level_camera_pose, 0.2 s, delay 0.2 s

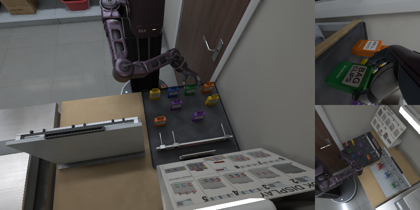R 213 816 537, 11 75 -66, 99 0 17, 48, tips 13 9 105, 18 70 106, 3 70 106, -10 64 103, -23 65 92. Base. Camera 1768, 3 89 46, 100 -4 0
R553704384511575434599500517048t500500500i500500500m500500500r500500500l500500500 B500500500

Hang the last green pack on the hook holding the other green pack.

R553696384511575434599500517034t501521497i500486498m500493499
